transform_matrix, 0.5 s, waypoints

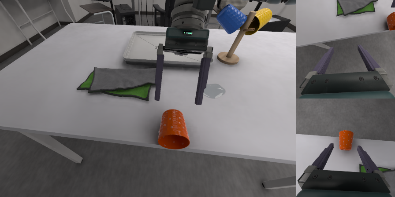R 261 -212 90, -45 46 -76, 72 70 0, 80. L 347 115 137, 35 -43 -83, -77 -64 1, 80. Camera 160 -48 298, 51 -40 -76, -62 -79 0
right matrix: -0.530 0.718 -0.451 0.261 0.547 0.696 0.465 -0.212 0.648 0.000 -0.762 0.090; gripper: 0.080
left matrix: 0.536 -0.767 0.352 0.347 -0.636 -0.642 -0.429 0.115 0.555 0.006 -0.832 0.137; gripper: 0.080

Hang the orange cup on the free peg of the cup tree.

right matrix: -0.542 0.706 -0.456 0.245 0.540 0.708 0.455 -0.194 0.644 0.000 -0.765 0.054
left matrix: 0.536 -0.767 0.352 0.347 -0.636 -0.642 -0.428 0.115 0.555 0.006 -0.832 0.137
